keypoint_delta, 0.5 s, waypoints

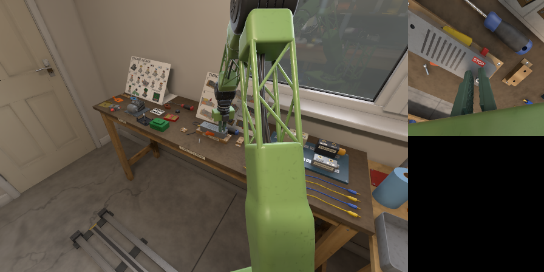R 99 597 808, 0 100 0, 96 0 27, 11. Head -12 38. Camera 652, 0 61 79, 100 0 0

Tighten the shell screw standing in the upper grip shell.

R508500480503500501495501499 E499500
